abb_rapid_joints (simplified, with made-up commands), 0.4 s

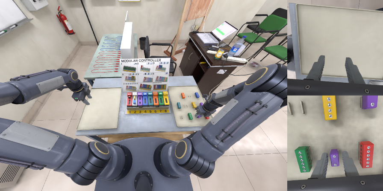R joints 26 29 -19 112 -13 28 -31, 334 -444 32, 0 0 -100, 1 -100 0, 30. L joints 47 19 37 103 -35 62 -84, 412 357 181, 0 0 -100, 100 0 0, 42. Torso joints 526. Base. Head -2 54. Camera 45 -3 729, 58 -2 -81, -4 -100 0
T_ROB_R: MoveAbsJ [25.6,28.7,-18.9,111.7,-12.8,28.2,-30.9], v10, fine, tool0;
T_ROB_R: g_MoveTo 29.7;
T_ROB_L: MoveAbsJ [46.7,19.0,37.3,103.2,-35.5,62.1,-84.4], v10, fine, tool0;
T_ROB_L: g_MoveTo 42.4;
Set_torso [525.6];
Set_base [0.0,0.0,0.0];
Set_head [-2.2,54.4];

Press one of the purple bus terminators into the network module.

T_ROB_R: MoveAbsJ [25.5,28.2,-18.9,111.8,-12.9,28.5,-30.9], v10, fine, tool0;
T_ROB_R: g_MoveTo 0.0;
